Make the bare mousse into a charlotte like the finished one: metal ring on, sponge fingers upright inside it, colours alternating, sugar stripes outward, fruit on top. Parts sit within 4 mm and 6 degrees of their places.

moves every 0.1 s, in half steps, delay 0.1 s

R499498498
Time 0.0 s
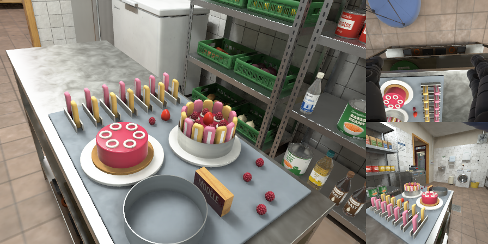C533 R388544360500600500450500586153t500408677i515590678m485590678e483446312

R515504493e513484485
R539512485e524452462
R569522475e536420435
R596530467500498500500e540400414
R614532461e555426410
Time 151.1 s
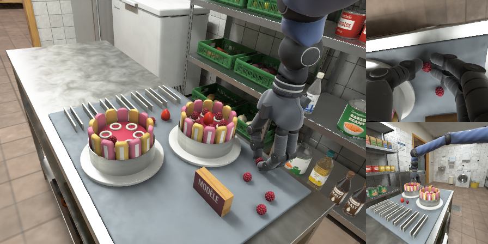C533 R560601366500600498541499409012t500482676i515515677m485517678e545466271

hold
Rt500504499
hold
hold
hold
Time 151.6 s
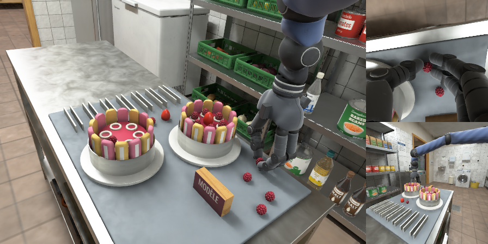C533 R560601366500600498541499409010t500482676i515513677m485517678e545466271

hold
R496496501
hold
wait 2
R497468500
R494438499
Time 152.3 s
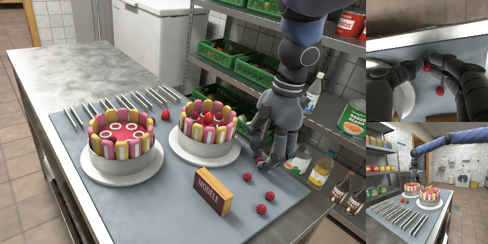C533 R560600366500600498541499409010t500482676i515513677m485517678e545465270

R474410499
R452400499500500503500e489446488
R426404499
R406424499498500504500
R390458498498502504500
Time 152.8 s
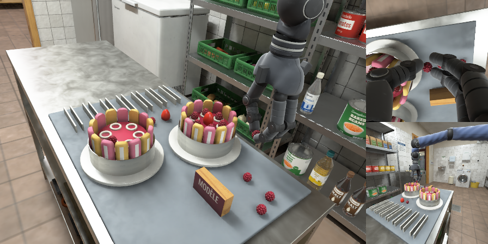C533 R547577366499600499541500409010t500483676i515513677m485517678e543451265

R378486498498502504500
R372498497498500507500e496500518
R372498497
R370498498499502506500
R369498497
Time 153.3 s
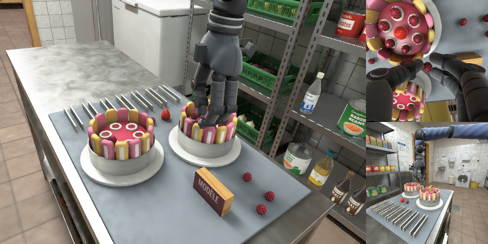C533 R514573365496600499540500408010t500483676i515513677m485517678e541449269

R372498497499502506500
R372500497e490506540
R375500497499500506500e485502547
R380500498499500506500
R408502497
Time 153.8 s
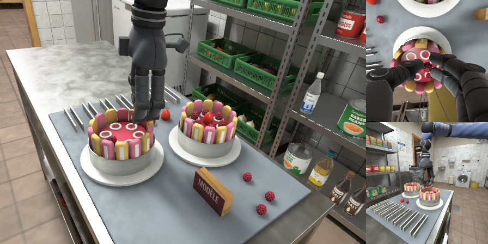C533 R479573365493600499539502408010t500483676i515513677m485517678e537449281

R436502498
R467500500
hold
hold
R497498500
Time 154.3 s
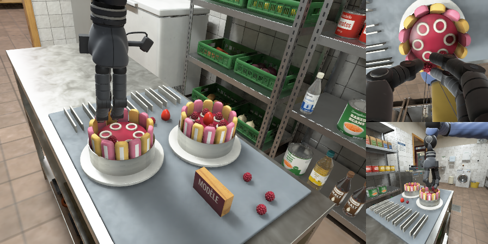C533 R468574364492600499539502408010t500483676i515513677m485517678e536450286

hold
hold
R496500501
hold
hold
hold
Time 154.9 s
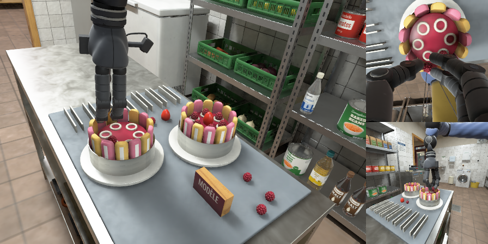C533 R468574365491600498539502408010t500483676i515513677m485517678e536451286

R497518500500504500500
R498536501500506500500
R498540501
R498534501e503522508
R497524500
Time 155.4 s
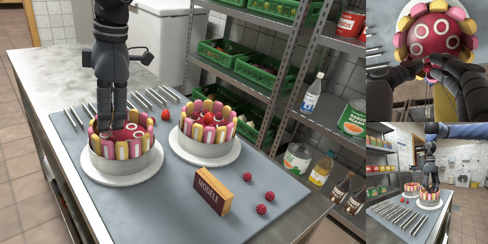C533 R468583365491600498536502407010t500483676i515513677m485517678e537456288

R496514498
R496506498
hold
R498498501
hold
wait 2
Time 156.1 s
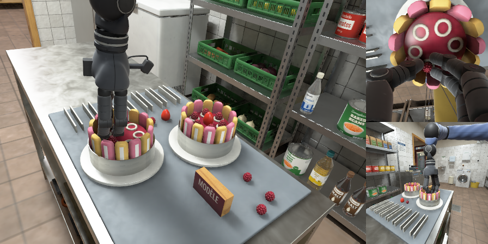C533 R468585365491600499536502407010t500483676i515513677m485517678e537458288

hold
hold
R499498498
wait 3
Rt500502499m500497499
Rt500499500m500499500
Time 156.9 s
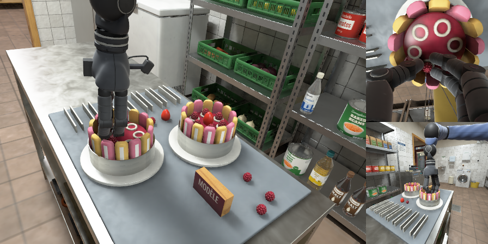C533 R468585364491600499536502407010t500482676i515513677m485517678e537458288

Rt500498500i500502500m500502500
Rt500497500i500503500m500503500
Ri500503500
Ri500502500
R498496501m500501500
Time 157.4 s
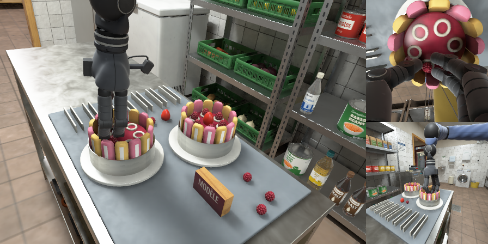C533 R468585364491600499536502407016t500480676i515516677m485520678e537458288

R498490501
R497476500t500496500i500502500m500502500
R497454500
R515440496t500498500i500504501
R546440488
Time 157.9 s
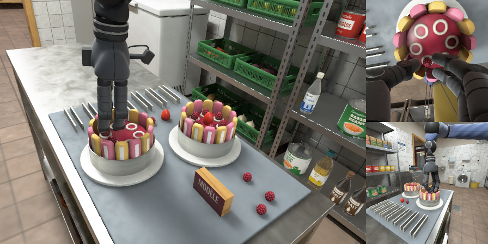C533 R470576364491600499536502407022t500476676i515518677m485522678e537452284

R577460479499500498500t500499501i500504501m500501500e516474432
R602490472499500496500e521490426
R614508468499502496500e523506427
R614514468499502496500e522512430
R613514470499500496500i500501500e519512435
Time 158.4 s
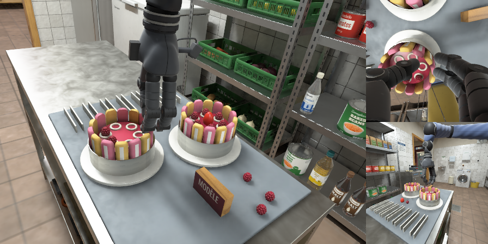C533 R498574356493600499536501407025t500475677i515522678m485523679e543450264

R613518470499500496500e517516439
R613524470501500494500e514518446
R613528470500500493500
R611532471
R611534471501502494500
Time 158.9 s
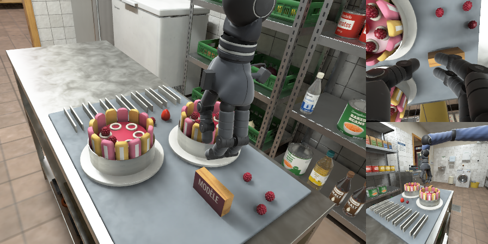C533 R530581347496600498536500407025t500475677i515523678m485523679e547455250

R611534471501502494500e509522468
R607534472500500493500
R589526478
R562518483
R536510491
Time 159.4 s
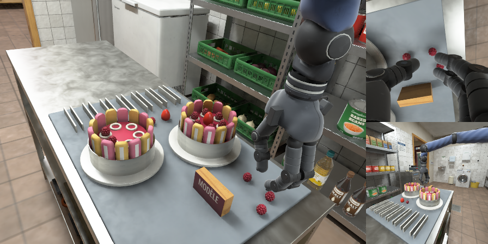C533 R557590340499600498535499406025t500475677i515523678m485523679e549460243

R512502496
hold
hold
hold
R498498501
R498500501
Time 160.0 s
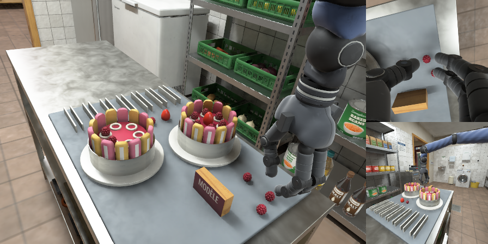C533 R559591339500600498535498406025t500475677i515523678m485523679e549460242

R496514501
R496528501
R497534500
R497530500
R497524500
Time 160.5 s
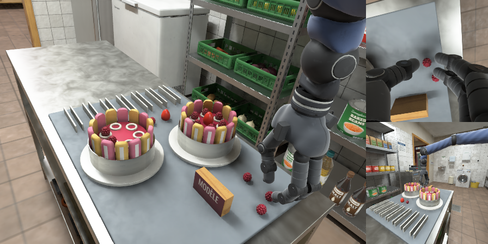C533 R559598339500600498535498406025t500475677i515523678m485523679e550465244

R497514500e502512506
R497504500e501506504
Re500500503
hold
Rt500505499i500497500m500495499
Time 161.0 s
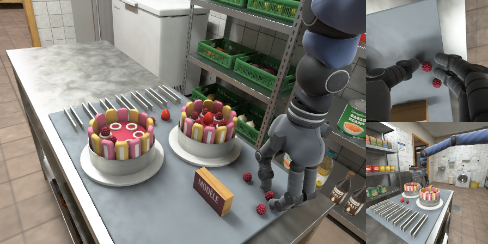C533 R559601339500600498535498406025t500475677i515523678m485523679e550465245

R498498501t500506499i500496500m500494499
Rt500506500m500494500
Rt500505500i500496500m500495500
Rt500499500i500496500m500501500
Rt500499500i500496501m500501500
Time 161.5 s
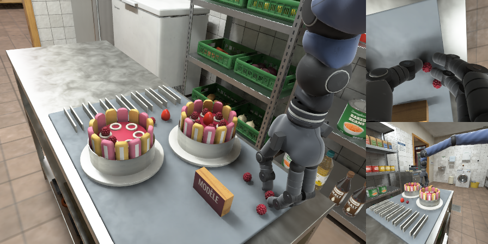C533 R559601340500600498535498406014t500482677i515518678m485517679e550465245

Rt500502499i500501500m500497499
Rt500506499i500499499m500494499
Rt500507498
Ri500498499
Rm500494498
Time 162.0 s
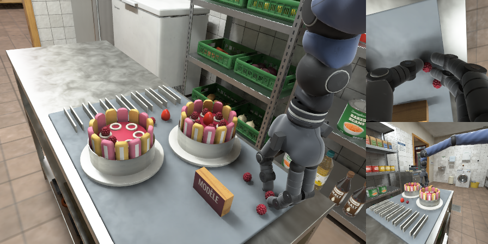C533 R559601340500600498535498406011t500483676i515516677m485517679e550465245

hold
hold
R497472500
R491444502500502500500
R463428511500510500500
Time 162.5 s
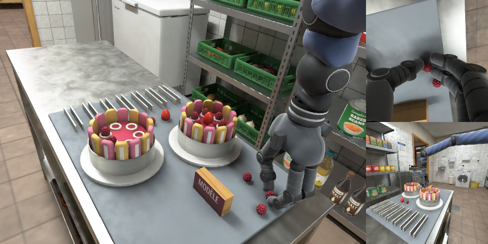C533 R559597340500600498535499406010t500483676i515515677m485517679e549462243

R431430522501520502500
R409440532502528503500
R397454536502534503500e495488524
R391460538502538503500e495488529
R388462538502538503500e494492532
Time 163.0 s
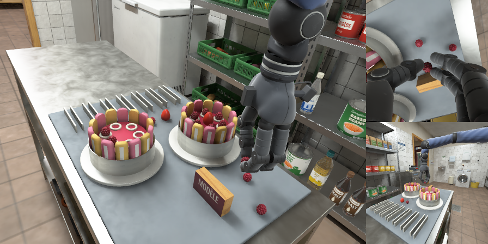C533 R537582347499600501511501401010t500483676i515515677m485517679e547456247

R385468537502538503500e497500535
R386474539504538505500e494500545
R385482540504538505500
R382486540504538502500
R383492538504536502500
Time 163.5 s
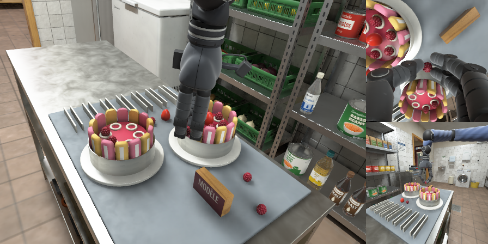C533 R506575358498600506474505404010t500483676i515515677m485517679e545455261

R383496538504536502500e485504572
R386498539504534502500e479500579
R394498536504530502500e477504578
R418498527503518500500
R445498517501508502500
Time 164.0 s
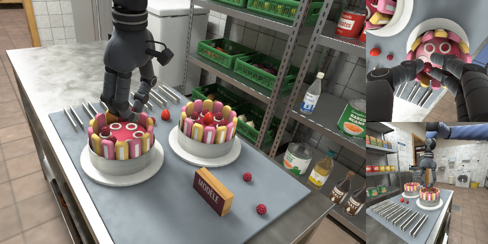C533 R476574369500600510445508417010t500483676i515515677m485517679e539455283

R472498506501502502500
R491498502
Rt500503499m500493497
hold
R497500500
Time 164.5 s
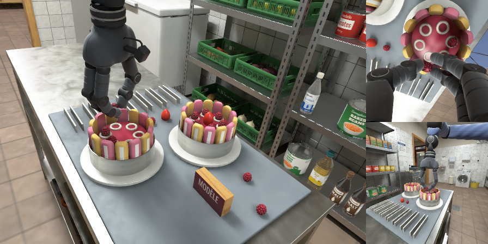C533 R471574371500599510444508418010t500483676i515515677m485517678e538455285

R497518500
R497536500
R498540501
R498534501
R497524500
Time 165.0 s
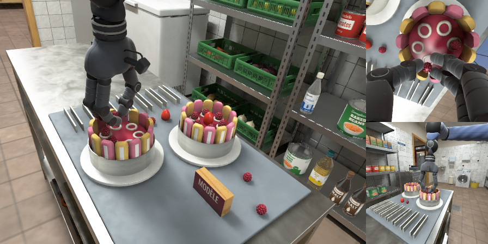C533 R471582371500600510444508417010t500483676i515515677m485516678e539461287

R497514500
R497506500
hold
hold
Rt500503499m500496499
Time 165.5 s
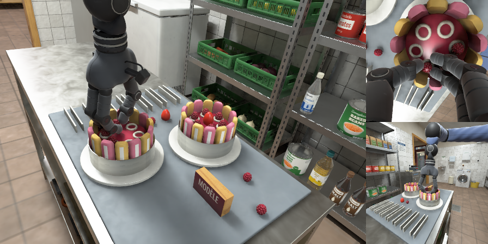C533 R471585371500599510444508418010t500483676i515515677m485516678e539463288

Rt500501500m500499500
Rt500499500i500501500m500501500
Rt500498500i500503500m500502500
Rt500497500m500503500
hold
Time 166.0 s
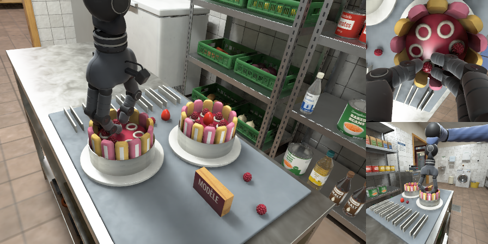C533 R471585371500599510444508418015t500481677i515517677m485519678e539463288

hold
Rm500501500
Rm500501500
R497494500e499496498
R497486500t500498500i500502500m500504500e499488496
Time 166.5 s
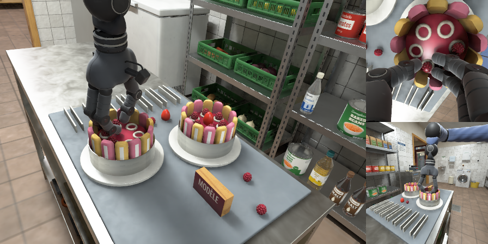C533 R472585371500599510444508418017t500479677i515518677m485519678e539462288

R496466501
R502446499t500498500i500503501m500502500
R525438486500502500500
R553444470497506500500t500498500i500503501
R580470457496512501500e523488417
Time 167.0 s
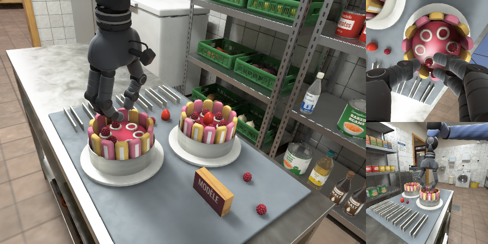C533 R478572367500600510442508419023t500477677i515521678m485523678e540454278

R598498451496518501500i500502500e528504408
R603512447496518501500e527516409
R604514446496518501500e522518413
R603516447494518499500
R602520445494518499500
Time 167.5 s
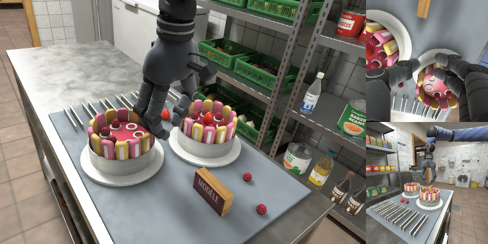C533 R507575352500600506429504429025t500476677i515523678m485523678e547457253

R602524445496518501500
R602526445496518501500e509522433
R601526448494518499500e507518440
R600524449494518499500e506522445
R595528450496518501500e505526451
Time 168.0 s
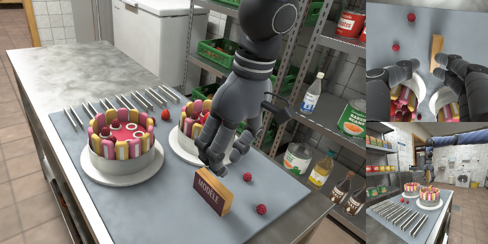C533 R536583337498600501418499443025t500476677i515523678m485523678e550464234

R588534453497516500500e504524459
R566534465e504524472
R537528479499502498500
R514514492
hold
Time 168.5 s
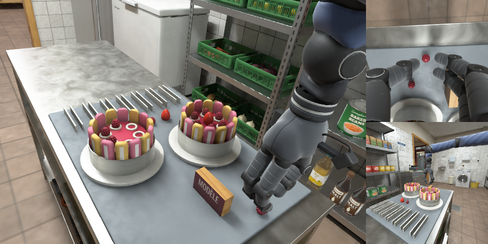C533 R551591328497600500414497449025t500476677i515523678m485523678e550469227

hold
R497496500
hold
R497506500
R496522501
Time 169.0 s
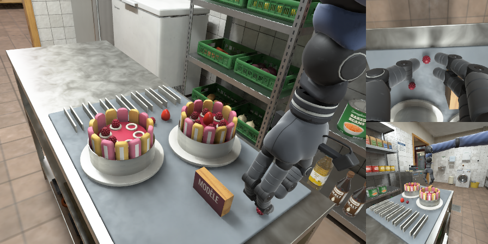C533 R551592328498600500414498449025t500476677i515523678m485523678e550469227

R496532501
R498532501
R498526501
R497520500
R497510500
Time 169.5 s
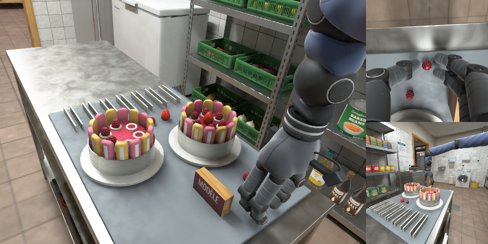C533 R551600328498600499414498449025t500476677i515523678m485523678e551474229

R497502500
hold
Rt500505500i500496500m500496500
Rt500506500m500495500
Rt500506500i500495500m500495500
Rt500506500i500495500m500495500
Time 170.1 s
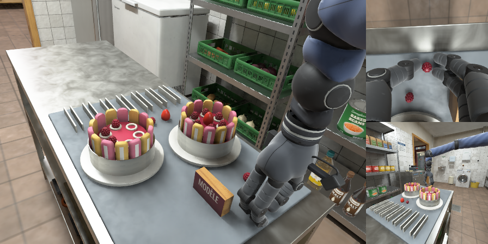C533 R551601328498600500414498449017t500480677i515519678m485519678e551474229

Rt500501500i500495500m500499500
Rt500502499i500500499m500498499
Rt500504498i500499499m500496498
Rt500506498i500499499m500495498
hold
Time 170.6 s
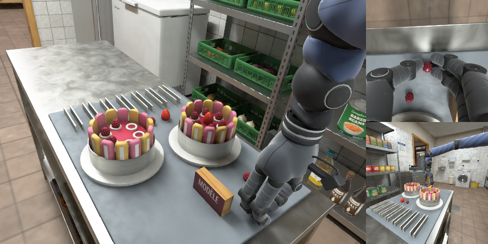C533 R551601328498600500414498449012t500483677i515516677m485518678e551474229

hold
R496470501m500494498
R490440503500504497500e495472494
R463424521500510497500e495464506
R431426538502518499500e495468524
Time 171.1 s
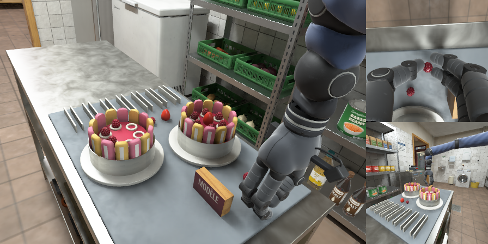C533 R550593329499600500413499451010t500484676i515515677m485518678e550469229

R409442552503524498500e496474544
R396460559503526498500e490454566
R393468561503528498500e487452578
R392468562503528498500e488470580
R392470560503528498500
